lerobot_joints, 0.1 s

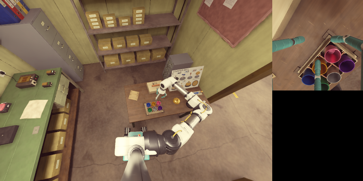R joints 68 61 -76 96 -102 86 18, 500 -297 919, 0 1 -100, -96 -28 0, 68, tips 0 -40 199, 35 20 199, -35 20 199. Torso joints 433. Base. Camera 46 -13 1940, 47 -1 -88, -3 -100 -1
{"j1.pos": 67.7, "j2.pos": 60.6, "j3.pos": -75.6, "j4.pos": 95.9, "j5.pos": -101.5, "j6.pos": 85.5, "j7.pos": 18.1, "grip.pos": 39, "thumb_x.pos": 0.0, "thumb_y.pos": -40.3, "thumb_z.pos": 199.0, "index_x.pos": 35.1, "index_y.pos": 20.2, "index_z.pos": 199.3, "middle_x.pos": -35.1, "middle_y.pos": 20.3, "middle_z.pos": 199.3, "t1.pos": 433.1, "forward.pos": 0.0, "left.pos": 0.0, "turn_left.pos": 0.0}

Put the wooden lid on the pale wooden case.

{"j1.pos": 70.9, "j2.pos": 52.5, "j3.pos": -75.2, "j4.pos": 82.2, "j5.pos": -101.9, "j6.pos": 87.7, "j7.pos": 15.1, "grip.pos": 39, "thumb_x.pos": 0.0, "thumb_y.pos": -39.9, "thumb_z.pos": 199.0, "index_x.pos": 35.3, "index_y.pos": 20.0, "index_z.pos": 199.3, "middle_x.pos": -35.4, "middle_y.pos": 20.5, "middle_z.pos": 199.3, "t1.pos": 433.0, "forward.pos": 0.1, "left.pos": -0.1, "turn_left.pos": 0.0}
